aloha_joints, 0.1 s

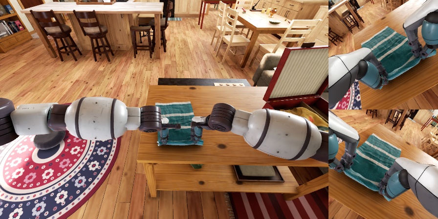R joints 75 55 -75 120 43 -69 66, 603 -157 833, -19 10 -98, 98 7 -19, 0, tips 21 43 154, 30 59 154, 7 60 152. L joints 95 38 -98 117 42 -71 87, 597 -2 833, -19 -10 -98, -98 9 18, 0, tips 23 -43 154, 30 -64 155, 7 -60 153. Torso joints 482. Base. Head 0 45. Camera 196 0 1448, 71 0 -71, 0 -100 0
[1.651, 0.655, -1.713, 2.047, 0.727, -1.231, 1.524, 0.00, 0.023, -0.043, 0.154, 0.030, -0.064, 0.155, 0.007, -0.060, 0.153, 1.314, 0.966, -1.304, 2.096, 0.758, -1.198, 1.154, 0.00, 0.021, 0.043, 0.154, 0.030, 0.059, 0.154, 0.007, 0.060, 0.152, 0.482, 0.000, 0.000, 0.000, -0.002, 0.785]

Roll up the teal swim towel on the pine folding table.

[1.665, 0.645, -1.697, 2.001, 0.846, -1.224, 1.470, 0.00, 0.026, -0.082, 0.137, 0.028, -0.038, 0.143, 0.006, -0.053, 0.148, 1.353, 0.945, -1.314, 2.047, 0.867, -1.227, 1.115, 0.00, 0.025, 0.081, 0.137, 0.028, 0.037, 0.143, 0.007, 0.053, 0.148, 0.483, 0.000, 0.000, 0.000, -0.002, 0.785]
